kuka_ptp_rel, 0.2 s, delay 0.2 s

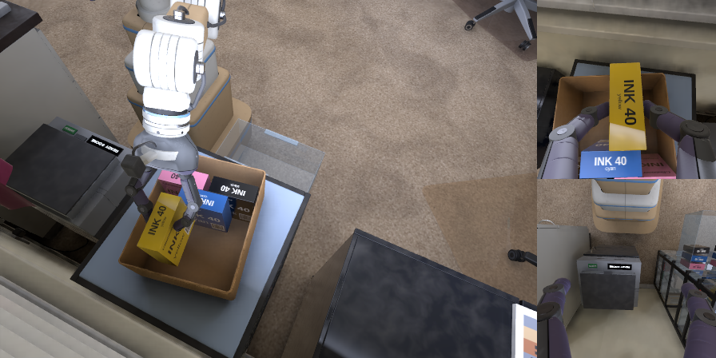R joints 121 -11 -88 94 -84 28 107, 281 13 617, 0 0 -100, 0 100 0, 126, tips 0 -74 146, 0 74 147. L joints 62 16 19 56 0 -82 75, 645 513 573, 57 11 -81, 18 -98 0, 29, tips 0 23 146, 0 -23 147. Torso joints 475. Camera 736 716 1028, -44 -16 -88, -42 91 4

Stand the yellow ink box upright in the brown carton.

R: PTP_REL {A1 -0.08, A2 0.01, A3 -0.03, A4 0.06, A5 0.04, A6 -0.07, A7 0.04}
L: PTP_REL {A1 -1.95, A2 -0.30, A3 0.58, A4 -1.21, A5 -0.42, A6 3.08, A7 0.17}
L: GRIP(14.7)
